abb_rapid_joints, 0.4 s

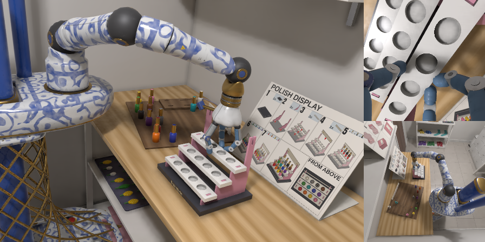R joints -99 -70 -120 72 -60 74 -20, 404 -448 120, -6 1 -100, 100 -1 -6, 34, tips 0 -36 147, 10 16 141, -10 16 141. Torso joints 588. Base. Camera -201 -1143 626, 50 76 -42, 86 -51 10
MoveAbsJ [-98.9,-70.2,-120.4,71.6,-60.4,73.6,-19.9], vmax, fine, tool0;
g_MoveTo 33.6;
Set_thumb [0.0,-35.9,147.0];
Set_index [10.3,16.2,141.4];
Set_middle [-10.5,16.3,141.2];
Set_torso [587.8];
Set_base [0.0,0.0,0.0];

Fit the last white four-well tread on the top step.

MoveAbsJ [-99.0,-70.2,-120.5,71.6,-60.4,73.5,-19.8], vmax, fine, tool0;
g_MoveTo 64.9;
Set_thumb [0.0,-43.9,146.0];
Set_index [36.5,23.6,146.5];
Set_middle [-35.7,23.6,146.3];
Set_base [0.1,0.0,0.0];
